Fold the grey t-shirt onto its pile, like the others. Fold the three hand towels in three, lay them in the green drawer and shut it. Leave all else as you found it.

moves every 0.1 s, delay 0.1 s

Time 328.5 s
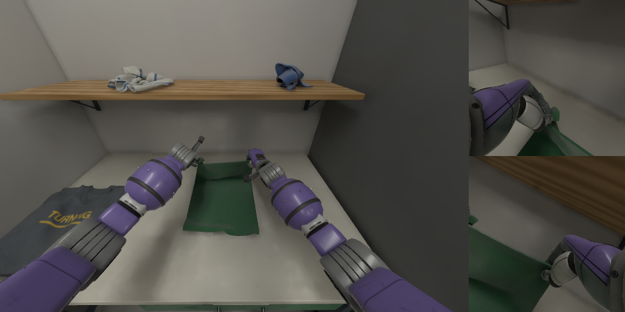C534 R517610392482579559492439579000t516543622i519557625m504557625r487552622e558589276 L459606391539577550579500438000t517457622i519442625m504444625r487449622e431579282 E500534

R499523490502501499500 L499525489
R500522490503501499500 L499524488
R500521489 L500522486e494510488
R500518488 L500519486
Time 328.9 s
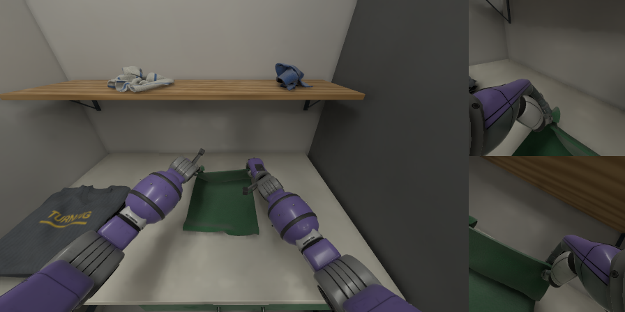C534 R517620389483577562492436577000t516543622i519557625m504557625r487552622e554595271 L459616387539577550579500438000t517457622i519442625m504444625r487449622e430584277 E500534

R500517486 L500519484
R500518483 L500520482
R500517482500501499500 L500518480
R500516480 L500517479
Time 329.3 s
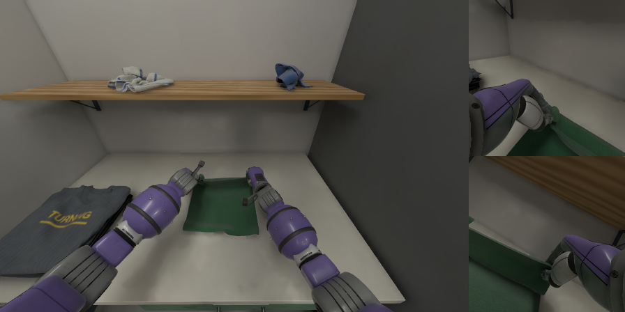C534 R517627383483576563492436576000t516543622i519557625m504557625r487552622e552599265 L459624380539577550579500438000t517457622i519442625m504444625r487449622e428589272 E500534

R500515478 L500517477
R500513478 L500515477
R500508486 L500509485
hold
